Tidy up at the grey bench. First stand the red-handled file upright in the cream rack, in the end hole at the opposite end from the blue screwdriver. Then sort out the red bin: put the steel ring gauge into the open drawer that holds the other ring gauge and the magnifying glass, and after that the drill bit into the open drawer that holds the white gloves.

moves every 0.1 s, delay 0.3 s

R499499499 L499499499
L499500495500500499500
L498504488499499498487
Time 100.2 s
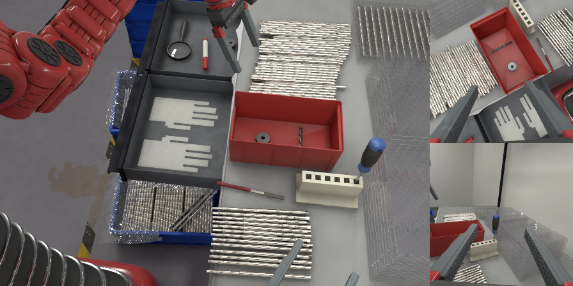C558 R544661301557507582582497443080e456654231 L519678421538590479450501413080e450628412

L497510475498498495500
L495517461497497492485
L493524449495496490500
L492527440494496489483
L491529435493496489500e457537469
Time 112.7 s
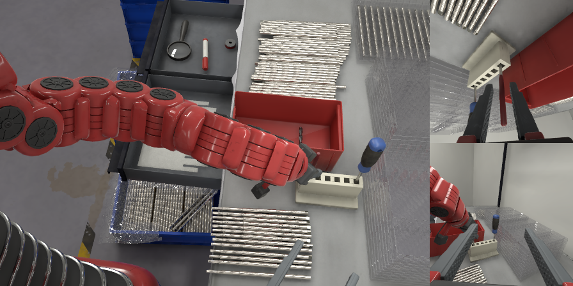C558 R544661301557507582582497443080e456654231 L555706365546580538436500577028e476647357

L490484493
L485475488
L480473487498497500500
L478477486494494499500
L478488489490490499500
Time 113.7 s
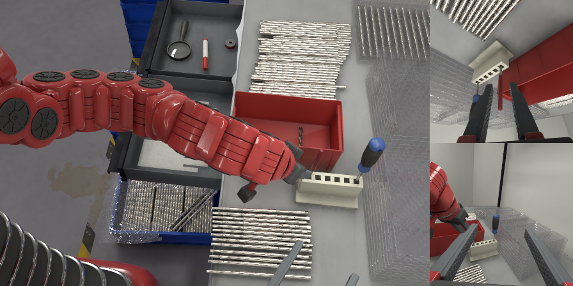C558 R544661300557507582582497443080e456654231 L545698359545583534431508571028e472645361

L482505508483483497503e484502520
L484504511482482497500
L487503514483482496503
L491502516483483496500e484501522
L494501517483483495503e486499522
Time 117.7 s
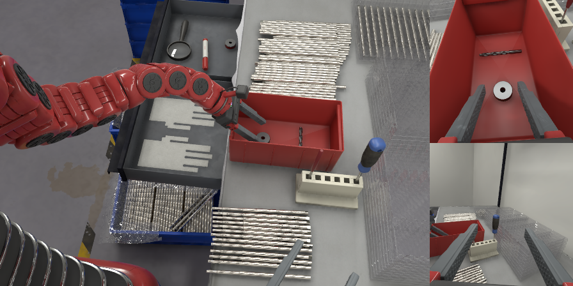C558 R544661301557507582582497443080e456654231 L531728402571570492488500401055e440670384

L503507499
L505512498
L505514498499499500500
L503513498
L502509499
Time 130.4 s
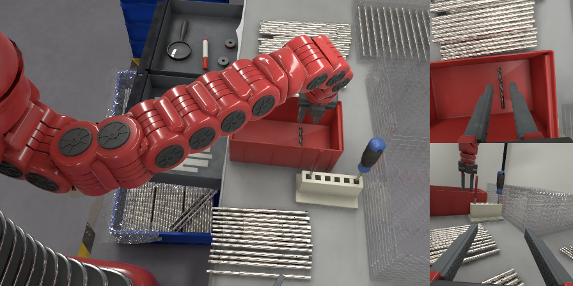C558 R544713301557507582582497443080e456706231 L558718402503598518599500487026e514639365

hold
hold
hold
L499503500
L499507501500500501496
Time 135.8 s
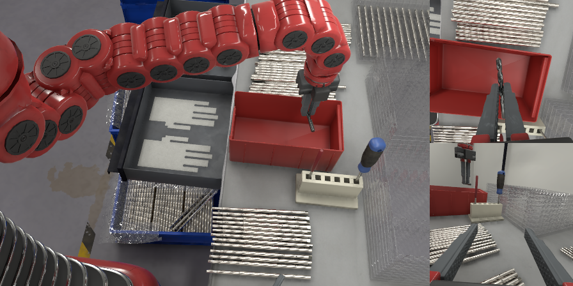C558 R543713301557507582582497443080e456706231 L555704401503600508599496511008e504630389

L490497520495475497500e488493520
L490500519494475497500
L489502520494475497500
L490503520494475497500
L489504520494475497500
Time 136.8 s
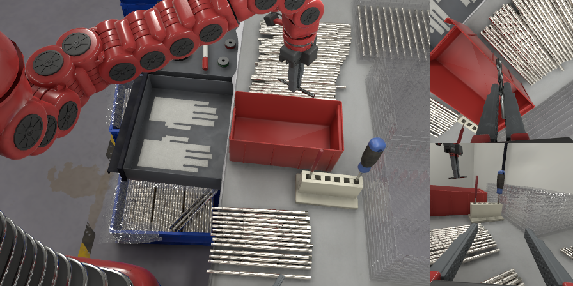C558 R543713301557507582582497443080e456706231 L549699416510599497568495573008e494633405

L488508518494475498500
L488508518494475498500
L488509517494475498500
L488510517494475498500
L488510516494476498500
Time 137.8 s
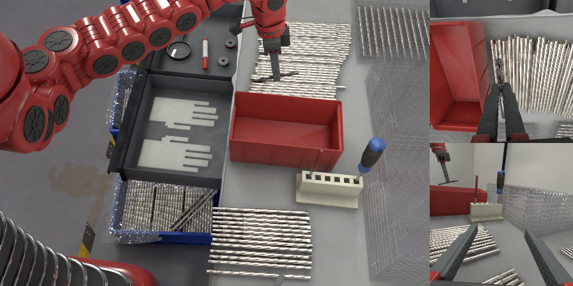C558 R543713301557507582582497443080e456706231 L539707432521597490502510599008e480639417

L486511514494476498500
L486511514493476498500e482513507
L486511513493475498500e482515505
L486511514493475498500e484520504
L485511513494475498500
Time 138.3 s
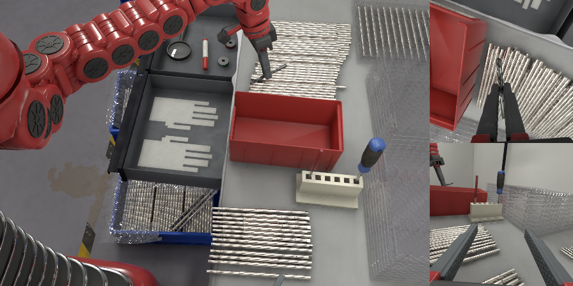C558 R543713301557507582582497443080e456706231 L535712437526596489472518594008e473646421

L485511512493475498500
L483511511493475499500
L482510511493476499500
L482509508493476499500e487522492
L481508507493476499500e494530485
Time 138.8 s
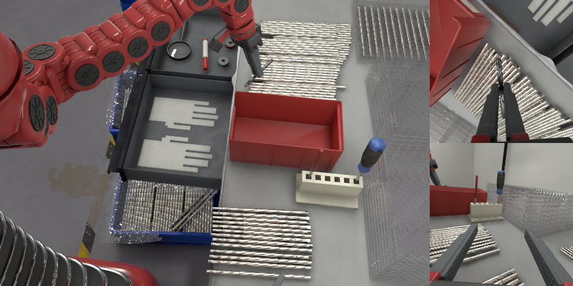C558 R544713301557507582582497443080e456706231 L529718444532594490440528575008e465653422

L480508506493475499500e502536477
L478510504493475500500e510538471
L476511501493475501500e514534472
L475511499493476501500e511527474
R499498499 L474511497493476502500
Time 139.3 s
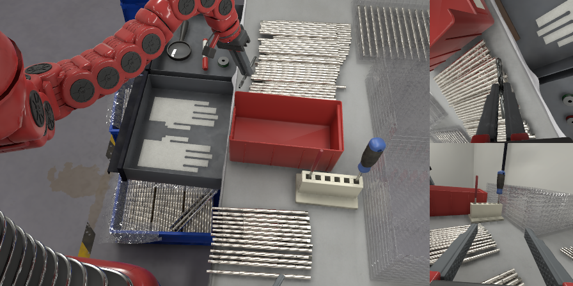C558 R543713301557507582582497443080e456706231 L522722448537593493419536547008e461663418

L474510495492476502500
L474509493493476502500
R499499499 L473509492493476502500
L473508491493476502500
L473509490492476503500
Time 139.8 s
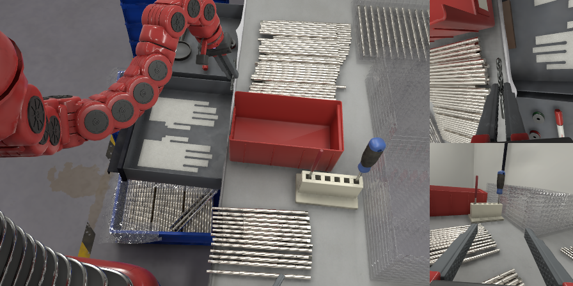C558 R543713301557507582582497443080e456706231 L512726448539592497409539513008e464674407

L474510490492476503500
L475510489493476503500
L477512487493476503500
L479513486493476504500
L481514487493476504500
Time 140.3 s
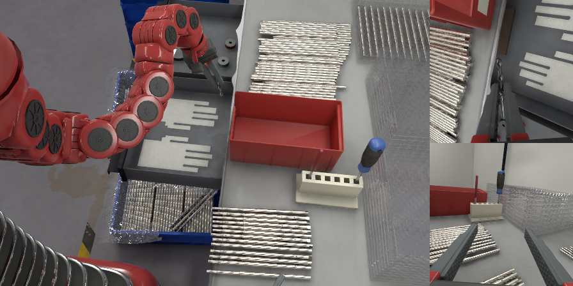C558 R543713301557507582582497443080e456706231 L501730445537593501410536477008e466678398

L483515485493476505500
L485516485493476504500
L486516485494476505500
L488516484494476505500
L490516483493476505500
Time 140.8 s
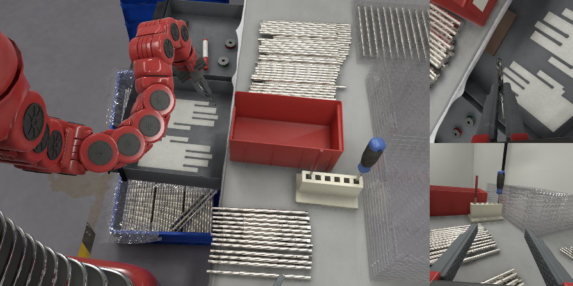C558 R543713301557507582582497443080e456706231 L493736440533595503422529444008e468681390

L491516482493476505500
L492516482493476505500
L492515482493476506500
L494514483493476506500e504510488
L495512483493477507500
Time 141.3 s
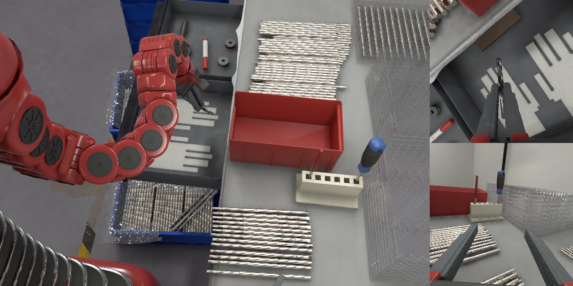C558 R543713301557507582582497443080e456706231 L489743433525597504444518419008e470684383

L497513484494477507500
L498517485494481506500
L499523487495485505500
L499520491497490503500
L500512495
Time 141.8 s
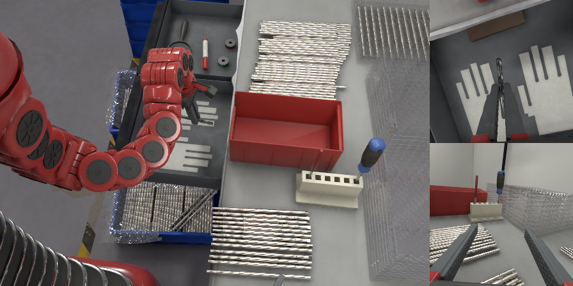C558 R543713301557507582582497443080e456706231 L486750426515599501473505404008e471688378

hold
hold
hold
hold
L498509499
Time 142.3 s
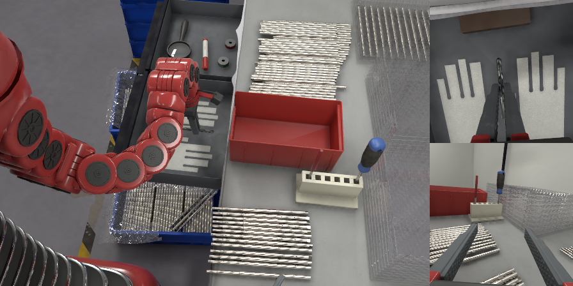C558 R543713301557507582582497443080e456706231 L486756423511599499487500401008e471691376

L498517499500500501500
L498519499
L499513499
hold
hold
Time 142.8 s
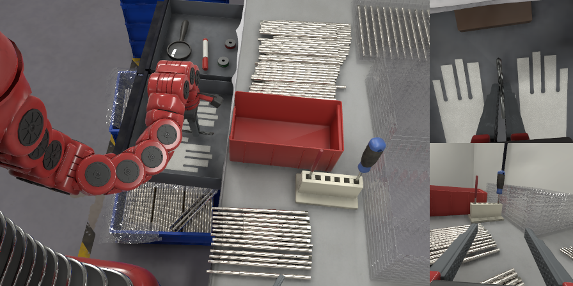C558 R543713301557507582582497443080e456706231 L486760423510599498488500401008e471692376

hold
hold
L499499500500499500510
L499499500500499500509
hold
hold
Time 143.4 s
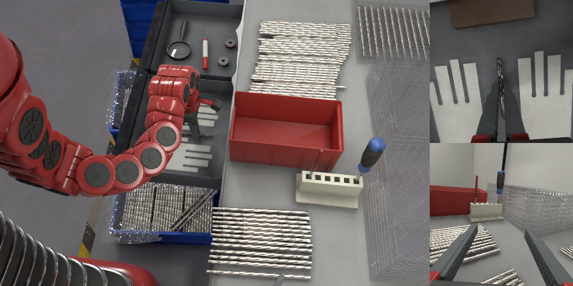C558 R543713301557507582582497443080e456706231 L486763423510600499488500401008e470694376

L500496500
L499490500
L499479503500501500520
L498467507
L497457514500500500528
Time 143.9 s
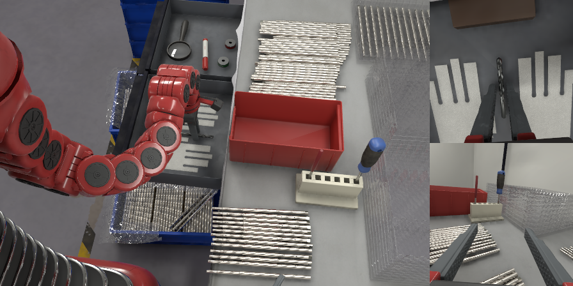C558 R543713301557507582582497443080e456706231 L486762423510600499488500401017e470694376

L496452520
L496454524
L496463520499500500500
L497475514
L498485508
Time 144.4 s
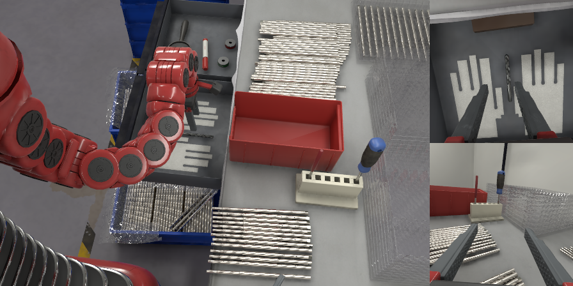C558 R543713301557507582582497443080e456706231 L486750427510599499488501401045e472688379

hold
hold
hold
hold
hold
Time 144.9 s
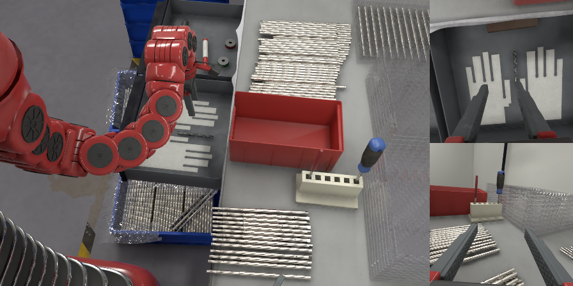C558 R543713301557507582582497443080e456706231 L485740432510600499488500401045e473679386

hold
hold
hold
hold
hold
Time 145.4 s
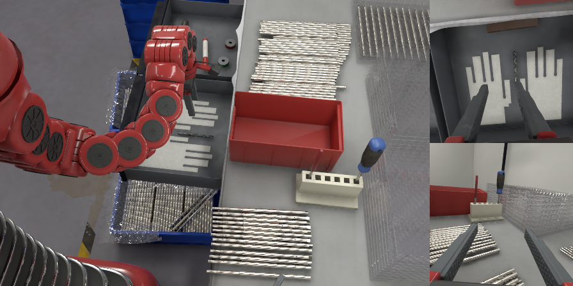C558 R543713301557507582582497443080e456706231 L485740432510599498488500401045e472679386

L499499500
hold
hold
hold
hold
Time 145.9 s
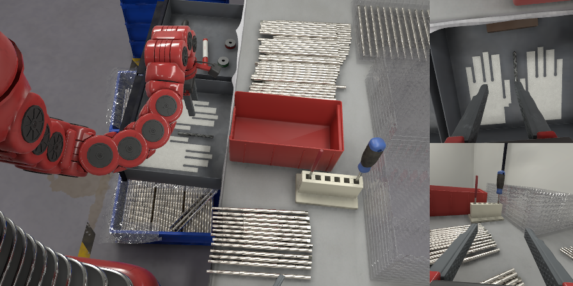C558 R543713301557507582582497443080e456706231 L485740432510599499488500401045e472679386

done
